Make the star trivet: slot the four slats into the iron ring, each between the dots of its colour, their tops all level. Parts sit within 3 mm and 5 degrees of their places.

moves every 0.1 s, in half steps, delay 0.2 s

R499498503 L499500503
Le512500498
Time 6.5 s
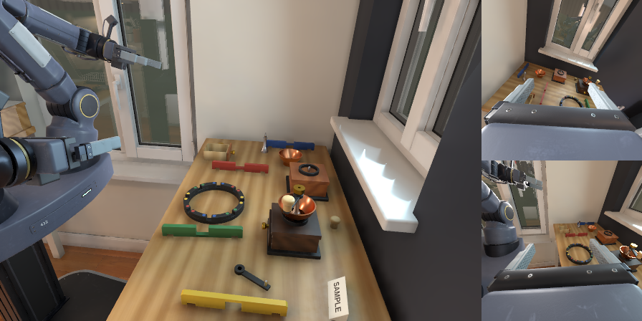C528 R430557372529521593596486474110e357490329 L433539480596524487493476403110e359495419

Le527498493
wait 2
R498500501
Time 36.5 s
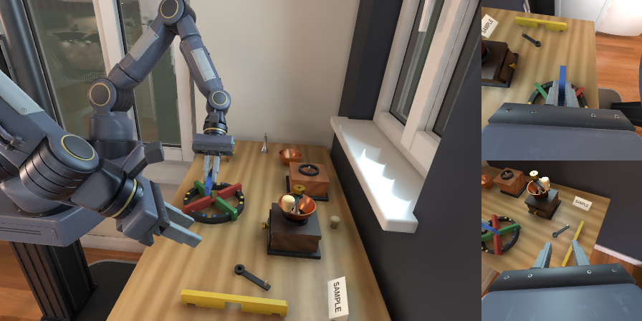C528 R480588346566571527538500407040e387492345 L480608412493573432400499509011e453508495

L497522499
L499510503
hold
hold
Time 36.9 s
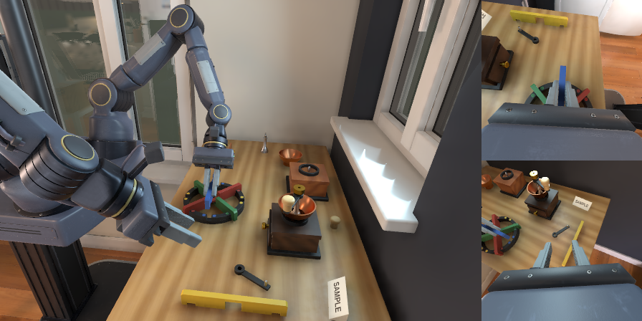C528 R480588346566571527538500407040e387492345 L480614410493573432400499509011e457512495

hold
L497514503501500497500
L497530503
L499538503
L499540503
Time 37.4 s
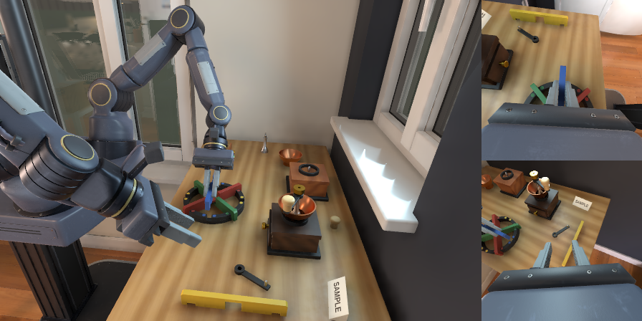C528 R480588346566571527538500407040e387492345 L480617410494573432400500509011e459514495

L498536501
L498532501
L499526503
L499520503
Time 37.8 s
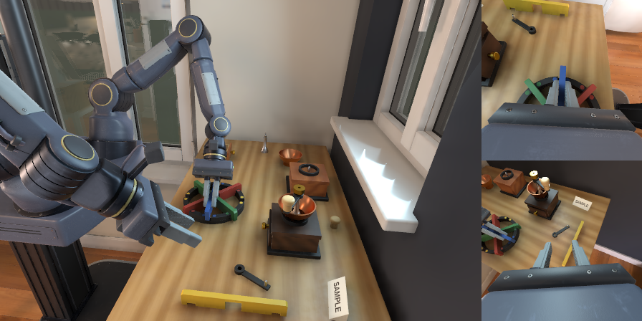C528 R480588346566571527538500407040e387492345 L480625410494573432400500509011e463521495

L498510501
hold
hold
L498504501500500500510
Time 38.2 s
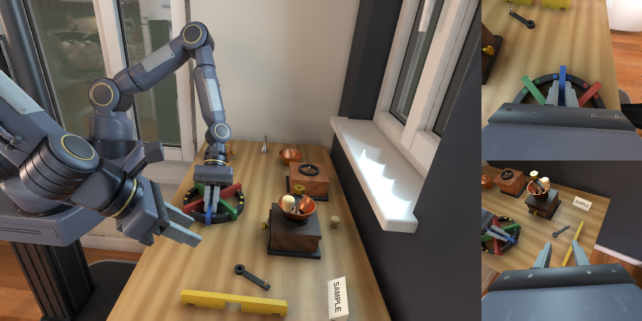C528 R480588346566571527538500407040e387492345 L480627410494573432400500509011e465523495

L498504501500500500509
hold
hold
L498500501
hold
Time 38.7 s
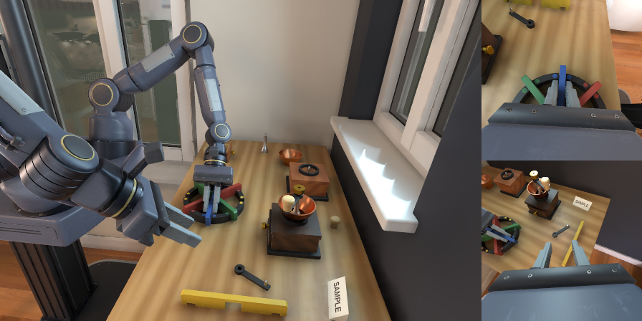C528 R480588346566571527538500407040e387492345 L480628410494573432400500509021e465524495

hold
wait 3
R516512497501508502500 L498474501e490482501
R535528493499518503500 L499448504500500500505e474460504
R551542490499526503500 L502434520500494500500
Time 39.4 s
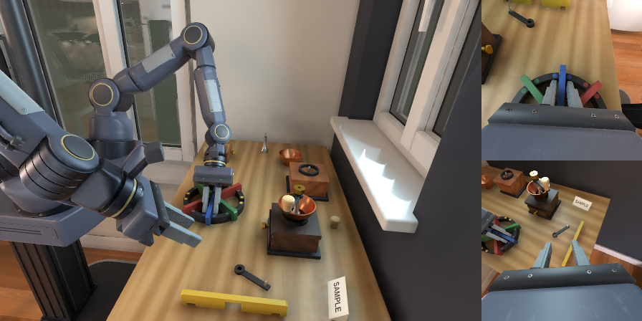C528 R480588346566571526537500407040e388493344 L480628410494573432400500509020e464522496

R558546490499530504500 L507434540500486500509
R561550489499534504500 L513436565500478500500
R561548489499534503500 L517446585498472501512
R559550487499532504500 L519452597497468499500
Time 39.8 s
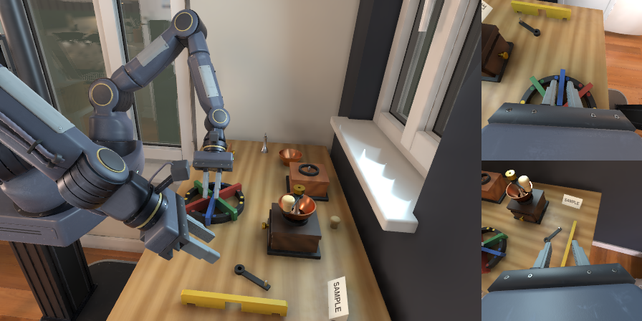C528 R492598344567573513518501402040e400499337 L481614416499573432400500502028e454510502

R555546489497530505500 L518458601497466499503
R546536492497526503500 L520464603500466500500
R534526493499518503500 L521466605500464500504
R517512494500510500500 L519468605497464499500
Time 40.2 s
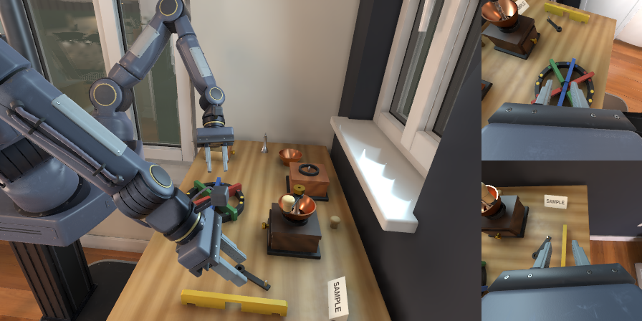C528 R506609341566575496493500400040e416506337 L486603440518573433403501475036e439502515

R504502499 L519470605497466499500
L519470605500466500500
L520470607500464500500
L520474607498464501500
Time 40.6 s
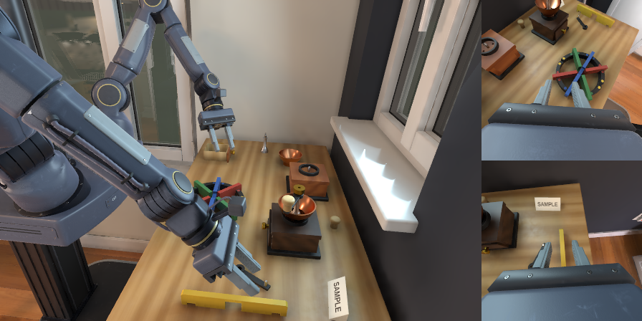C528 R508611340565575493489500401040e418508337 L490597460533572438412501453040e423496521

L520476607499464498500
L520476607499464498500
L518476603500466500500
L515480586500472500500
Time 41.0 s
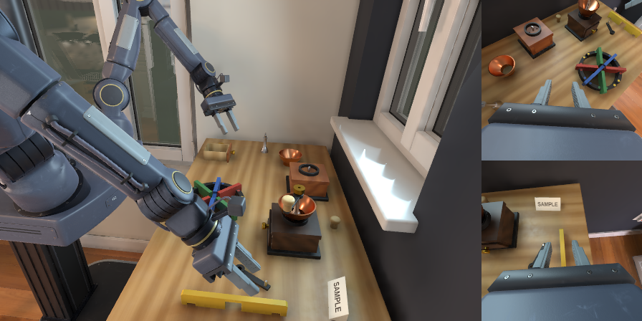C528 R508611340565575493489500401040e419508337 L495592483549571449428501431040e412492521

L510486564500480500500
L505492536500488500500
hold
hold
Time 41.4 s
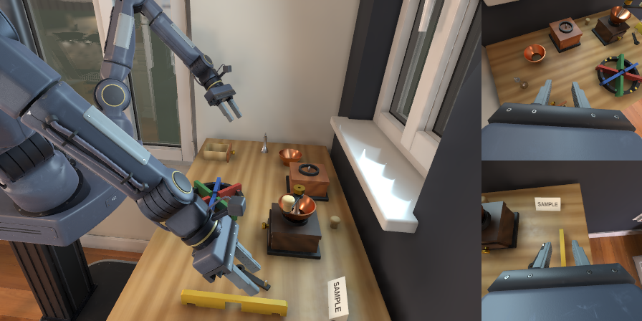C528 R508611340565575493489500401040e419508337 L498588500557571459442500419040e409491520

L497500499
hold
R500502500
R506520500
R514542498500500500495
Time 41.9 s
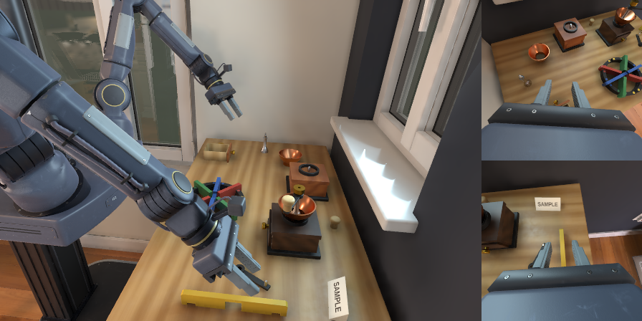C528 R508611340565575493489500401040e419508336 L498588500558571459442500418040e409491520

R518556498
R518554498500500500492
R515542500
R510530499500500500494
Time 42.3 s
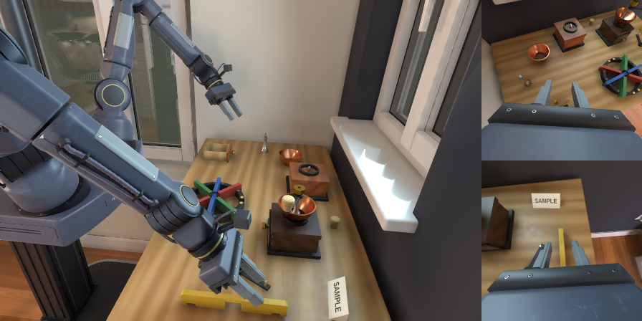C528 R512621340565576493489500401040e424519330 L498588500558571459442500418040e409491520

R506522500
R504520501
R502512499
hold
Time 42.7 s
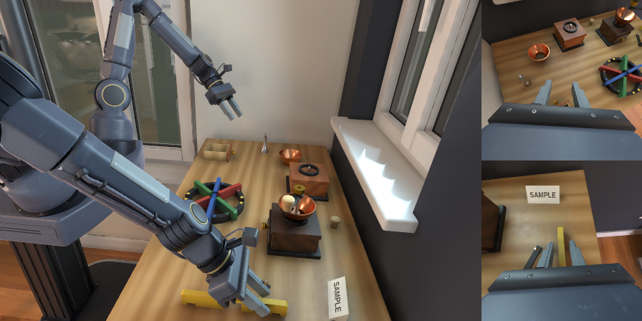C528 R514627340565576493489500401030e427525328 L498588500558571459442500418040e409491520

hold
R498498501500500500470
hold
hold
hold
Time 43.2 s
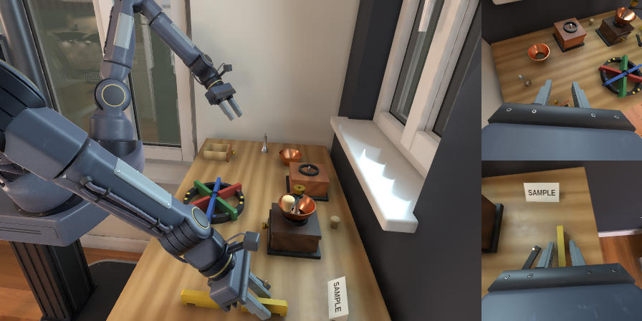C528 R514629340565576493489500401030e427525327 L498588500558571459442500418040e409491520

hold
hold
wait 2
R489470512e493470517
R476442529e483442531
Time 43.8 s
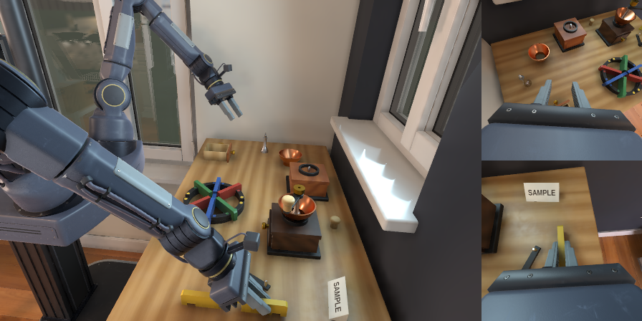C528 R515629340565576493489500401011e427525327 L498588500558571459442500418040e409491520

R460434551e472436532
R446444568e469446527
R442456580e473456526
R440464589500498500500e479462526
